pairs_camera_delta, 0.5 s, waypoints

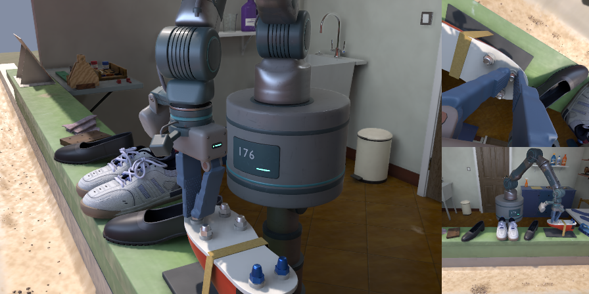R -42 100 707, 1 94 33, -64 -25 73, 12. Base. Camera 470, -1 -95 -33

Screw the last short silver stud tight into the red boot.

position x=+5 y=+2 z=+2 rotation rx=+0.3 ry=+40.5 rz=+14.2 grip=-3 | base forward=+0 left=+0 turn_left=+0.0
